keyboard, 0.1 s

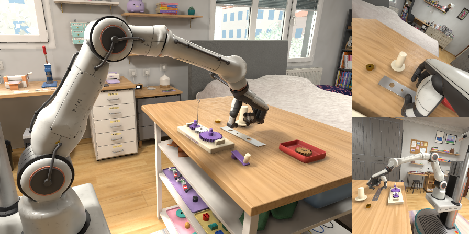R 271 354 930, -8 99 14, 88 1 47, 28, tips 23 32 155, 24 101 156, 9 61 106, -14 57 94, -31 56 85. Base. Camera 393, 0 32 95, 100 0 0

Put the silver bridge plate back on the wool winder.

> f9
